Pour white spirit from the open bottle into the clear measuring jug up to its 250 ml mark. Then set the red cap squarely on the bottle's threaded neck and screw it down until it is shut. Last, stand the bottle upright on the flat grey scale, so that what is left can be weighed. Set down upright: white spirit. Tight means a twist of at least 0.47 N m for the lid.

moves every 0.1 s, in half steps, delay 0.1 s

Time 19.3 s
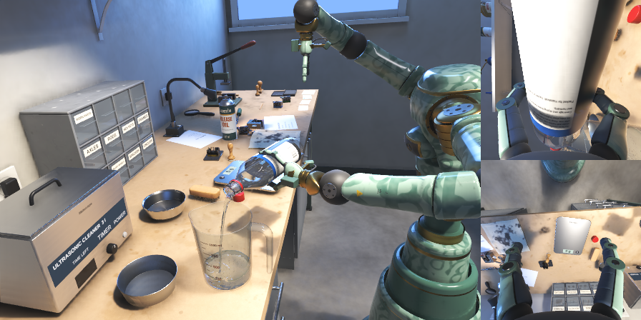C524 R543550499500600500474500403083t500450596i500549597e587536534 L506583420424500564501600501055t500533595i500467597e593571360

hold
hold
hold
hold
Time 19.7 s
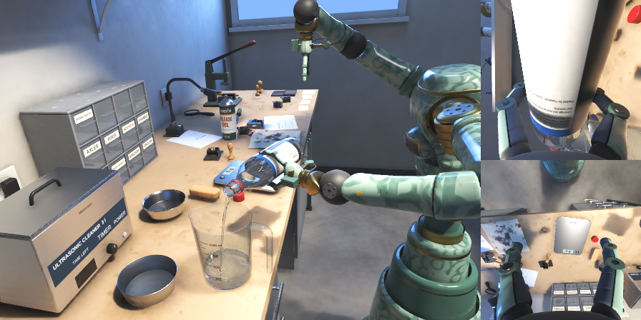C524 R543550499500600500474500403083t500450596i500549597e587536534 L506583420424500564501600501055t500533595i500467597e593571360

hold
hold
hold
hold
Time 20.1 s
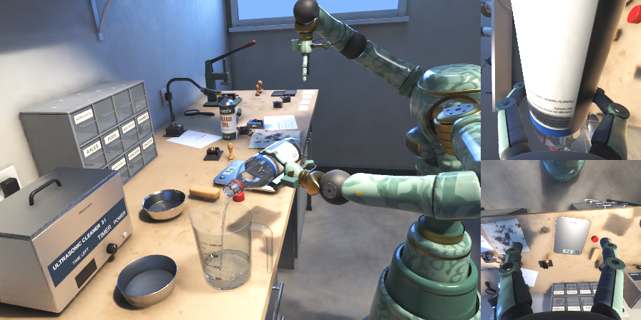C524 R543550499500600500474500403083t500450596i500549597e587536534 L506583420424500564501600501055t500533595i500467597e593571360

hold
hold
hold
hold
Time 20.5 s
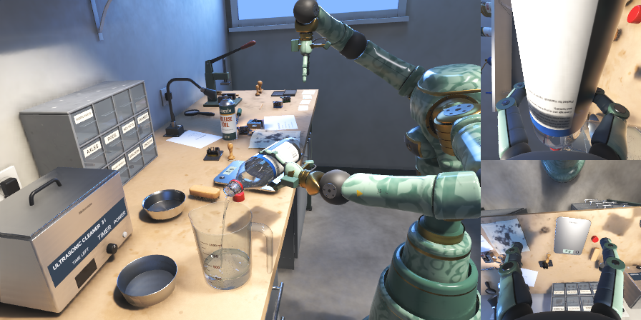C524 R543550499500600500474500403083t500450596i500549597e587536534 L506583420424500564501600501055t500533595i500467597e593571360

hold
hold
hold
hold
